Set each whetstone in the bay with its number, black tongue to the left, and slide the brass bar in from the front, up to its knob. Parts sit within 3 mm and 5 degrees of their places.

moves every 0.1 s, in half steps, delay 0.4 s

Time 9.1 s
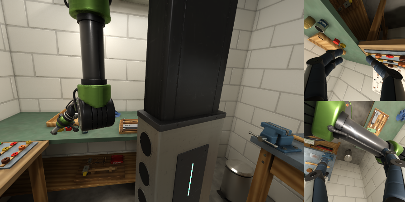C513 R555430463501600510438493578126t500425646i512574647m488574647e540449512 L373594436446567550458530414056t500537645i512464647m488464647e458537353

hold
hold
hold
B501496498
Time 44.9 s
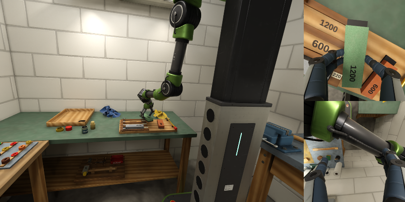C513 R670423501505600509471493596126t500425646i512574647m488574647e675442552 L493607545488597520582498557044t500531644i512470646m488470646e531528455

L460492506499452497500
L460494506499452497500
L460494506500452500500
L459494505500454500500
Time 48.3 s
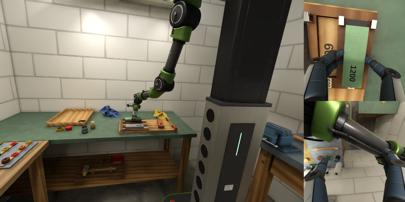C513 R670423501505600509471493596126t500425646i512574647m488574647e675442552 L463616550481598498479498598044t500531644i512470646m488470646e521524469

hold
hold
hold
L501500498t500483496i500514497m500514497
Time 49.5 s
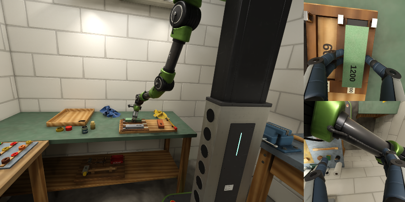C513 R670423501505599509471493596126t500425646i512574647m488574647e675442552 L463618551476597495480500598048t500533645i512468646m488468646e521523472

L511468497500508500500m500498500
L523464494500518500500t500501500i500498500m500498500
L539464491500530500500t500502500
L547466489498538499500
L554468488498544499500t500502501
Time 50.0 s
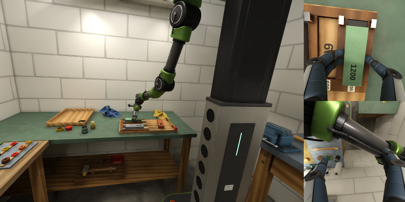C513 R670423501505600509471493596126t500425646i512574647m488574647e675442552 L463616551476597495480500598051t500535645i512466646m488466646e521524471

L558472488498546499500
L561476487498548499500
L561480487498548499500
L561484487497548496500
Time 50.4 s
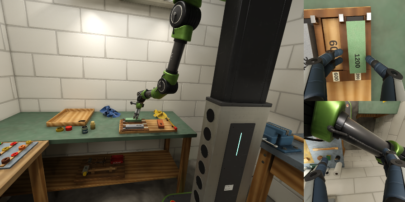C513 R670423501505600509471493596126t500425646i512574647m488574647e675442552 L470610549476597498497501600054t500536645i512465646m488465646e526526464

L559486486497548496500
L559488486497548496500
L559490486498546499500
L561492487498546499500
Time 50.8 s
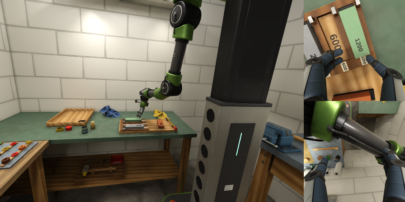C513 R670423501505600509471493596126t500425646i512574647m488574647e675442552 L480606548476597504526502597056t500537646i512465646m488465646e531528457

L561494487498546499500
L558494488497546496500
L559496486497546496500
L559498486496546498500
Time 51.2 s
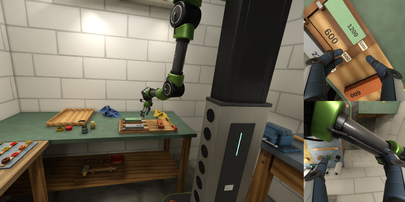C513 R670423501505600509471493596126t500425646i512574647m488574647e675442552 L491604546479597509552503585056t500537646i512465646m488465646e533528453

L561500487498546499500
L561502487498546499500
L561504487497548496500
L558508488497548496500
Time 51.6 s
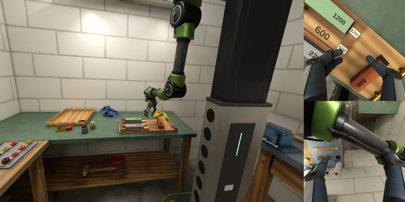C513 R671423501505600509471493596126t500425646i512574647m488574647e675442552 L502603544483598513573504568056t500537646i512465646m488465646e535529450

L558512488497548496500
L554516488498548499500
L554516488498546499500
L547516489498542499500
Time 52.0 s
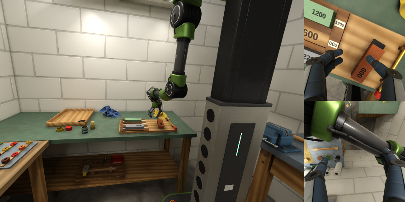C513 R671423501505600509471493596126t500425646i512574647m488574647e675442552 L513604542488598516590504544056t500537646i512465646m488465646e536529448

L539514491498534499500
L523510494498522499500
hold
hold
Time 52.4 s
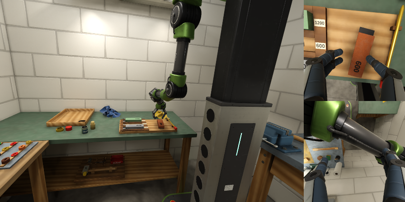C513 R671423501505600509471493596126t500425646i512574647m488574647e675442552 L522607540493598518598504517056t500537646i512465646m488465646e536529449

L499500497
hold
hold
hold
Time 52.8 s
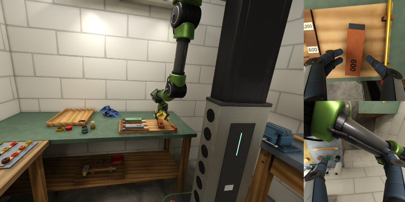C513 R671423501505600509471493596126t500425646i512574647m488574647e675442552 L526608540495598517600504505056t500537646i512465646m488465646e536529450

L497520496
L497540496501500498500
L496548498
L498540499t500497500i500502500m500502500
L498524499t500495499i500503500m500503500
L499514497t500497500m500502501
Lt500494499i500504500m500504500
